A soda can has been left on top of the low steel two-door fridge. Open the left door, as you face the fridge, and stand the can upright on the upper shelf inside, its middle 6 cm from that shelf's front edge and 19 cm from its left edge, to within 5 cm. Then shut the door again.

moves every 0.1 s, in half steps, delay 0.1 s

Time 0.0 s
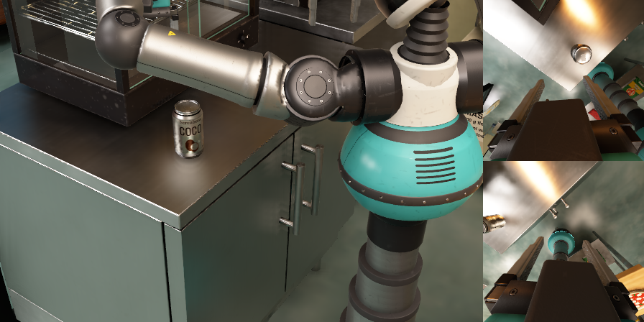C535 R550644589500600499598500519080e611597565 L456652554500600499598500518080e456608489

hold
R500506500501496501500 L504502501501496501500
R500518503503490503500 L510506504503490506500
R501530507503482506500 L517510508504482510500
R503540508504478507496 L523512514504476513500
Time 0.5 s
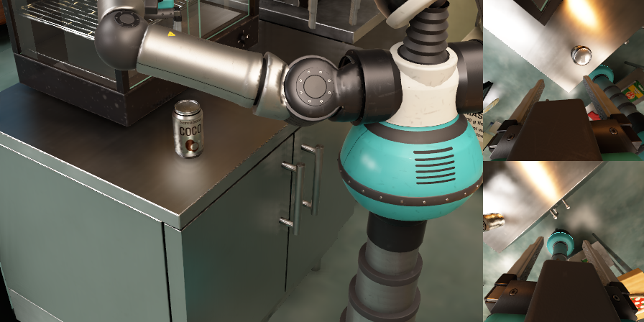C535 R550647590499600501597501524080e612598566 L457653555497600500597503523080e456608489

R503548508506474508500 L527514515506472514500e500504511
R503552508506470511500 L528516514507468516500e501500513
R500552508506470511500 L527516513509468517500
R501552510507470510496 L528514514509468517500
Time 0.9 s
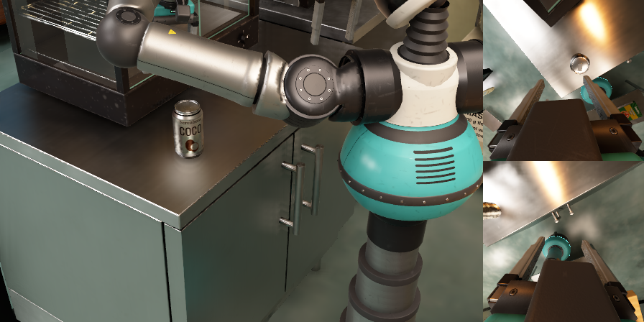C535 R551657592491600504590506543076e618604568 L462656558485599503589512544080e456608491

R503552508507468510500 L528516514507468516500
R501552507507468510500 L527516513506468517500
R501554507507470510500 L527516513506468517500
R501556507507470510496e527532501 L527518513507468516500
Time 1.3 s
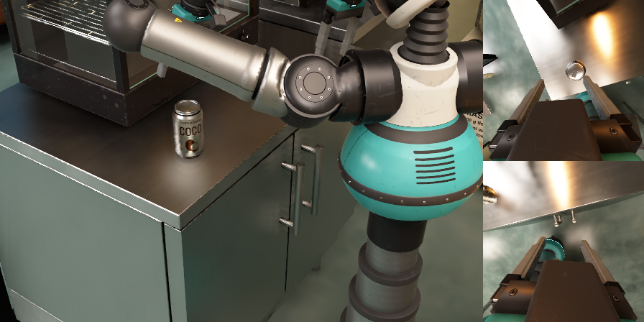C535 R551668593483598506577509563072e624612570 L468660561471596503574521564080e458605496

R500558506506470511500 L527518513507470516500
R500560503506470511500 L526518511507470516500
R500564500509470511500 L524520513509468517500
R500566500509472511495 L523522511509468517500
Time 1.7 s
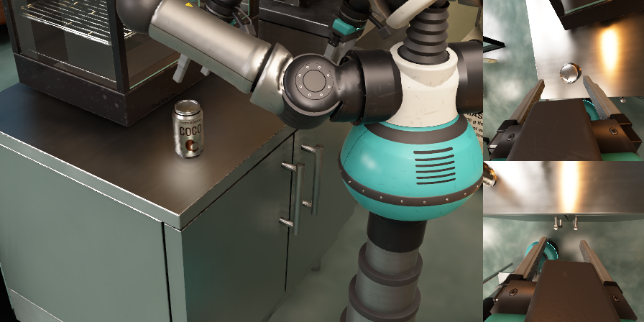C535 R551681594474596506560512579068e629620570 L474663563458591500554525580080e462601506

R497572497510472513500 L521522510507470518500e534482554
R496578493509472514500 L521524510507470518500
R497582489509472514500 L520524511507468518500
R496586487510474516495e520552489 L517526508507470518500
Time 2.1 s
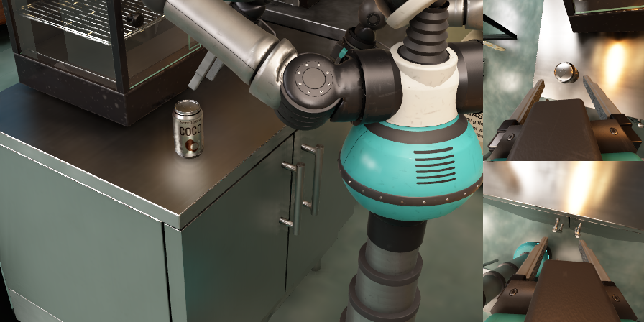C535 R551698594464593505541511591063e634630569 L478668566446584494530526592080e469598518

R493588482510476516500e514550489 L516528507510470518500
R493588479510478516497e510552487 L514530508510470518500
R491590477511480514500 L513532510509470520500
R491588477511482514500 L511534508507472521500
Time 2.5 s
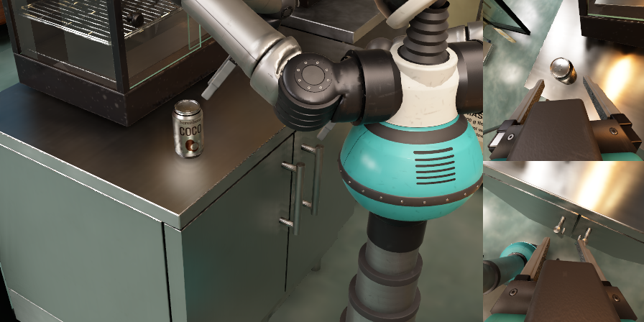C535 R549717590453588505523507597055e637642566 L481674568437576486505522597080e478599529

R491586475510482516500 L509534506507472521500
R491582477509484514496 L507534504509472520500
R491572480507486513500 L509536506510472521500
R494556486507488510500 L509536506509472523500
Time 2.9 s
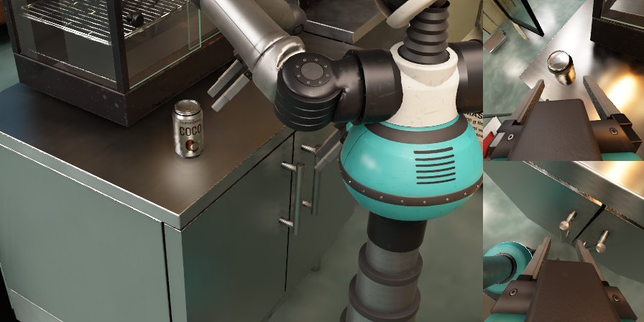C535 R547737584442582503508502600051e637656562 L484682570428565475479514597080e489608542

R500534492 L509536506507472521500
R500514497501498501500 L507536507509472520500
R499502499 L506532506507476518500
L506524503506484514500
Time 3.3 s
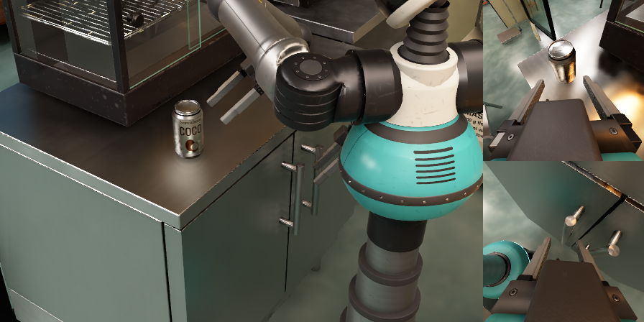C535 R547741583440580503505500600051e636659560 L485689571426557465460504592080e496615547

L504514501504492507500
L501504501503496503500
hold
L500500500
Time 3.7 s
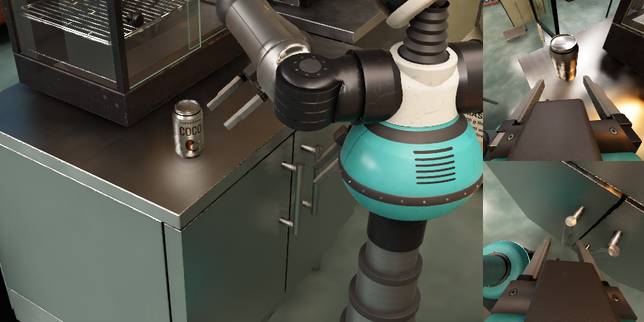C535 R547741583440580503505500600051e636659560 L486691571425554462454500589080e499620550

hold
R492508503 L487500496
R480524509 L472500492
R469538511 L456502485e472488486
R462546513 L445502479e465486482
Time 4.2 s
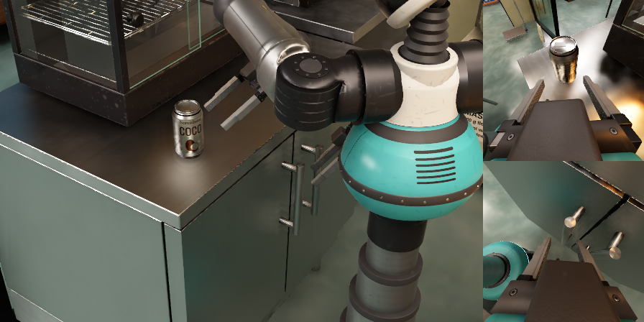C535 R545744584440580503505500600051e634661560 L483691570425554462454500589080e497620549

R462548510 L445502476e463488480
R463546509 L450502476
R467542504 L456500479
R473536502 L462500482e463506478
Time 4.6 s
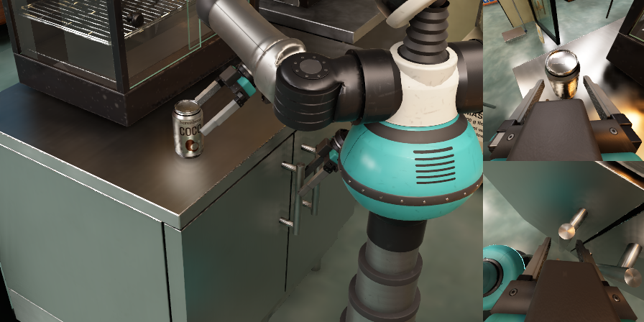C535 R537754586440580503505500600051e622668558 L472692566425554462454500589080e490617545

R482524502 L474500486e470510482
Le486508492
hold
R501500501 L501500501
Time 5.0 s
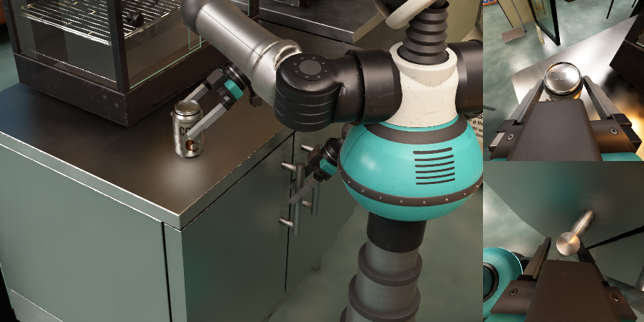C535 R533759586440580503505500600051e616672556 L466692563425554462454500589080e484618541

R500500500500500500492 L499500501500500500492
hold
L500500500500500500492
R500500500500500500492
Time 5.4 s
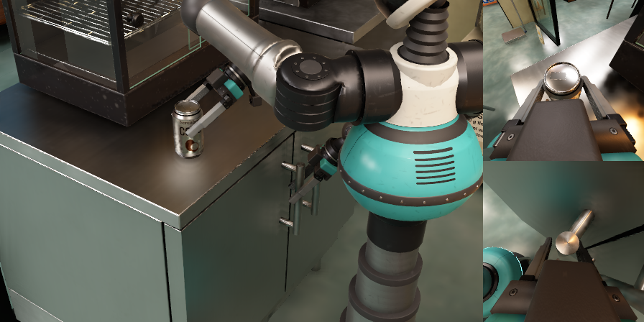C535 R533759586440580503505500600043e616672556 L466692563425554462454500589072e484618541

L500500500500500500492
R500500500500500500492
hold
R500500500500500500492
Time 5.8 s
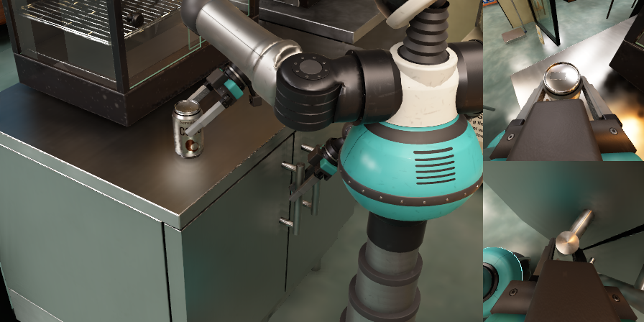C535 R533759586440580503505500600027e616672556 L466692563425554462454500589065e484618541

L501500499500500500492
R500500500500500500492
hold
L500500500
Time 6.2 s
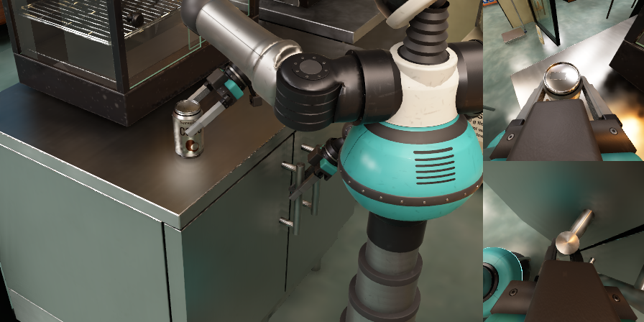C535 R533759586440580503505500600022e616672556 L466692563425554462454500589065e484618541

hold
R506500497 L500488500
R513500490 L501468501
R524500479 L517456508500504500500
R537500466e541484507 L544456512500512500500
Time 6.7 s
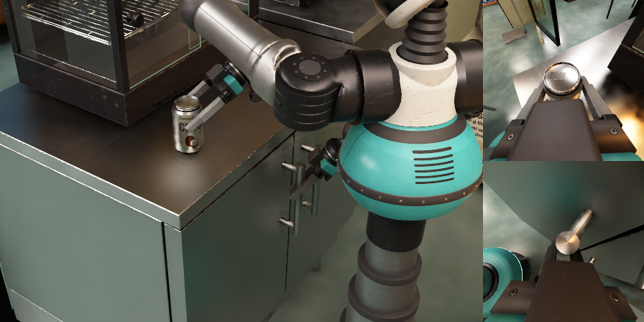C535 R533759586440580503505500600022e616672556 L466688563425554462455500589065e483616540

R553500446500500500500 L569466518501520499500
R565500429 L584478524501524499500
R563500419 L588492528500524497500
R562500412499498499500 L591498531499526496500e554496528
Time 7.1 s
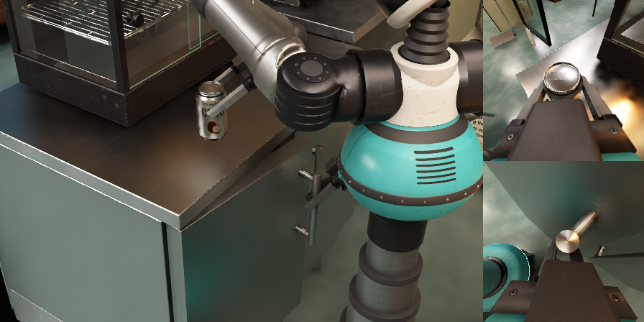C535 R544759575440580505507500600022e628669556 L481682568421555474469500595065e489612543

R559500404 L593498528501526496500e558494527
R552500399499498501500 L593498528501526496500e562496525
R543498399499500501500 L594500531501526496500e562498522
R539498398 L594500531501526496500
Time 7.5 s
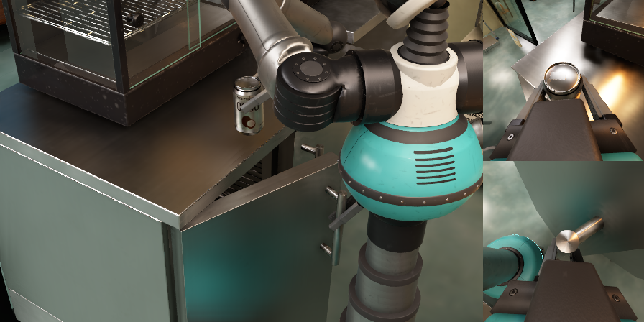C535 R557759556441580505508499600022e646674545 L501683575419557489488501599065e501611549

R532498397499500501500 L591500528501526496500
R526498399 L586500526501526496500
R519498409499498501500 L574500525500522497500
R511498429 L558498518500516497500
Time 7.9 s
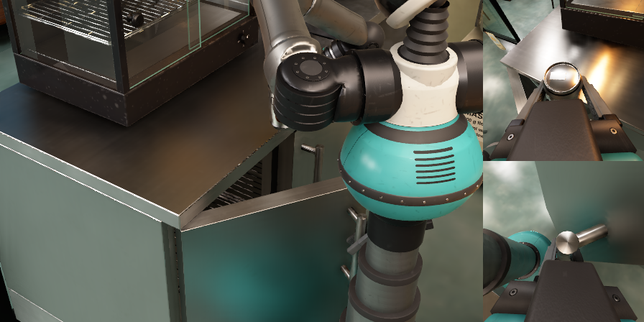C535 R564759535441581506509499600022e657678529 L520683581420560505507500600065e514613553

R505498449 L537498511500510497500
R504498459499498501500
R501498470 L501498501500502500500
hold
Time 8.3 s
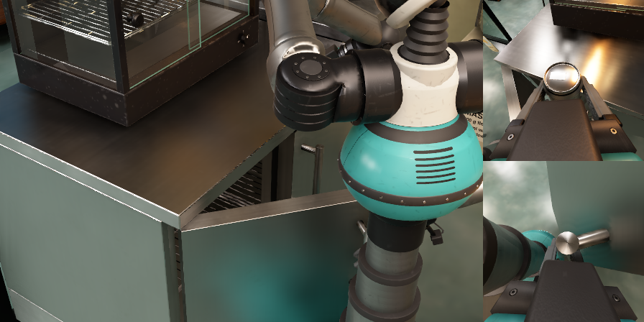C535 R566759525441580506509499600022e660679520 L526683583421561510513500599065e520613554

hold
hold
hold
L501502499
L506520497
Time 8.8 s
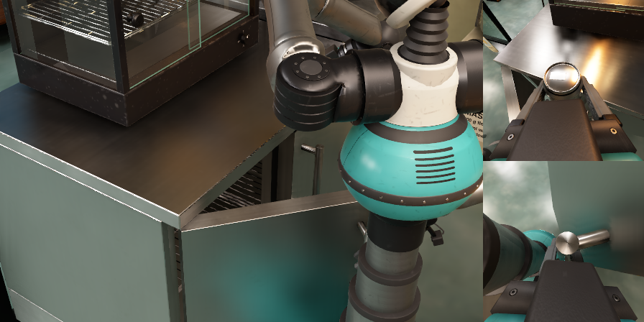C535 R566759525441580506509499600022e661679520 L526683583421560510513500599065e520613554

L513544496501500501500e523526506
L521568493e537548508
L527586493500502503500e544566507
Re501500499 L527596493500502503500e545576503
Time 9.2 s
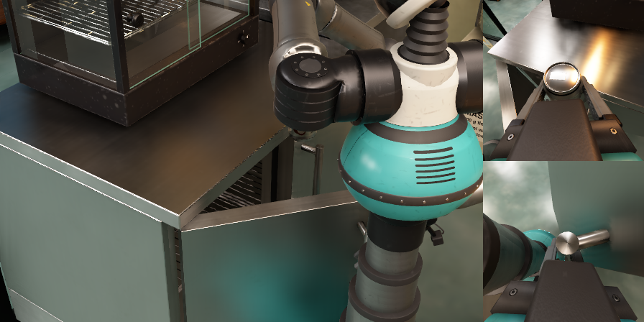C535 R566759525441580506509499600022e661679520 L530694582420560510513500599065e524619555

L523598491
L513598490501502501500e521590490
L500598489e507596484
L484592487e491594480
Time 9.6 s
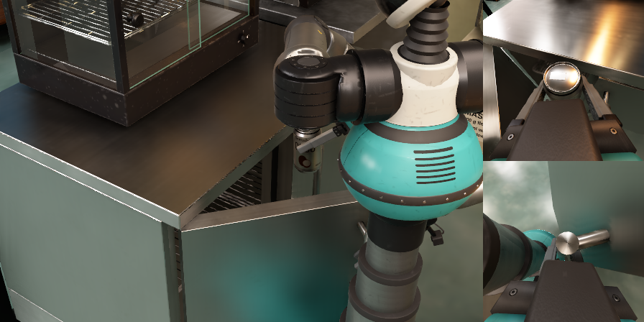C535 R566759525441580506509499600022e661679520 L533716581419558512514500599065e532637554

L469588486500500503500e483584475
L455580486e473574473
L449572486e469560475
L445566488e463552475
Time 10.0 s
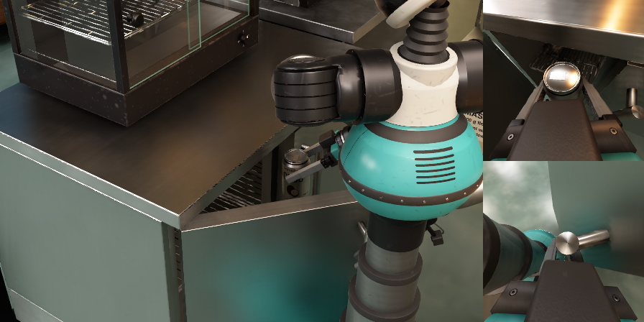C535 R566759525441580506509499600022e661679520 L526734579418557512514500599065e529656549

L442562488500502500500e463550472
L439562488e463552466
L438560486e467550465
L441558486501500501500e474546463
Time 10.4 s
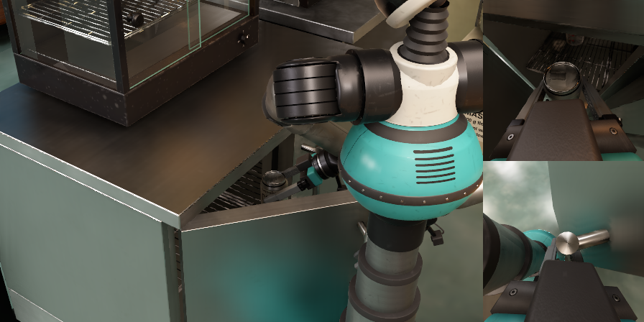C535 R566759525441580506509499600022e661679520 L513749576418557512515501599065e522668542

L441556489501502501500
L439552490
L436546493501504501500e484528470
L438540498501506501500
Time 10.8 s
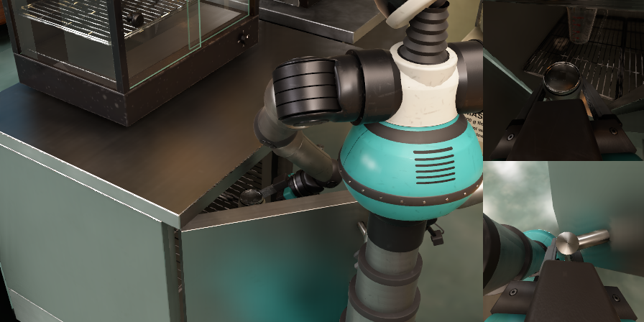C535 R566759525441580506509499600022e661679520 L499761574418556513516500599065e518676535

L439532505500510500500
L441522514500516500500
L442516519501522501500
L444512523503524503500e466506483
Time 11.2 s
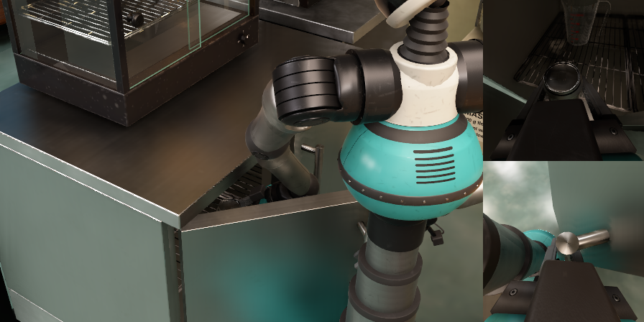C535 R566759525441580506509499600022e661679520 L486767576419555521525500597065e513680531

L446510523500524503500
L458514520500518503500
L470518516500510500500
L482520510500504500500
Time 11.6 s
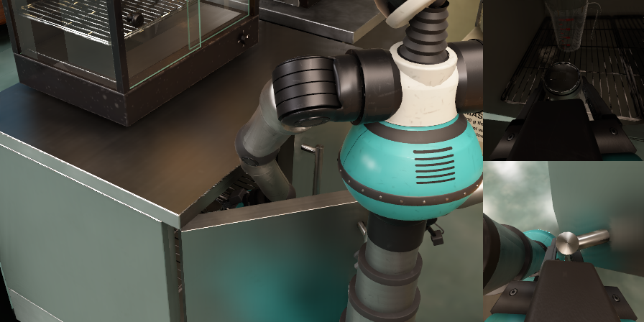C535 R566759525441580506509499600022e661679520 L476771581422554533539500592065e508681527

L487518507
L494510503
hold
hold
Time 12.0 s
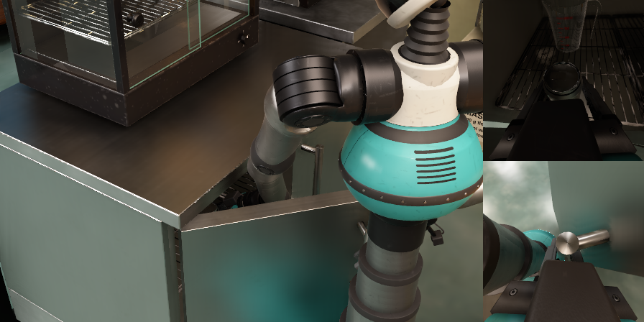C535 R566759525441580506509499600022e660679520 L473773583422553534540500592065e516685525

L501508499500500497515
hold
hold
L501500499
L504498499
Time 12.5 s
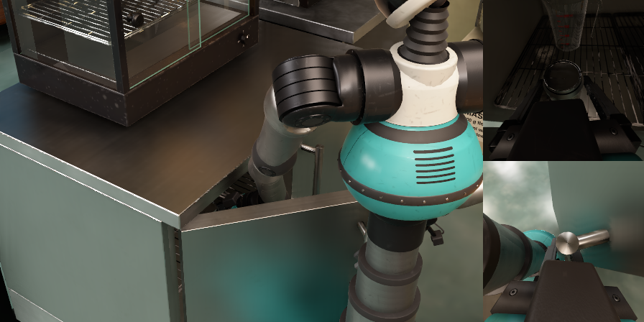C535 R566759525441580506509499600022e661679520 L473774582423554534540500592080e517685525

L516488496500492500500
L531480489500484500500
L547470484500478497500
L554466483500474497500
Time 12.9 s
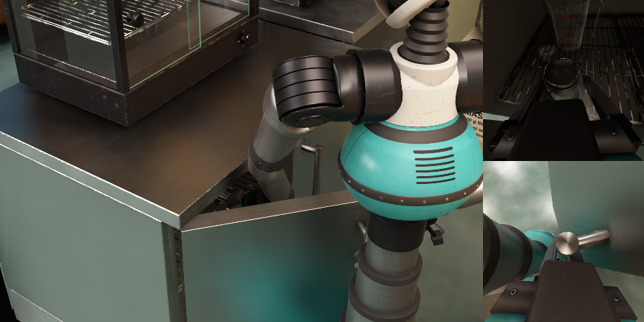C535 R566759525441580506509499600022e661679520 L478771581421554528533500594080e514682528

L559464483499474496500
L564466481499476496500
L568468485499480493500
L578472487497486486500e503482523
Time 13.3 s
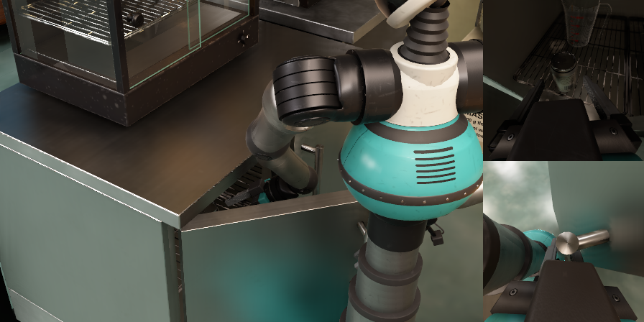C535 R566759525441580506509499600022e661679520 L489764577419557515518500598080e514680531

L585474491497492483500e499478521
L588476494497496480500e500482517
L595476495497496477500e503486514
L593472497498496476500e503484514
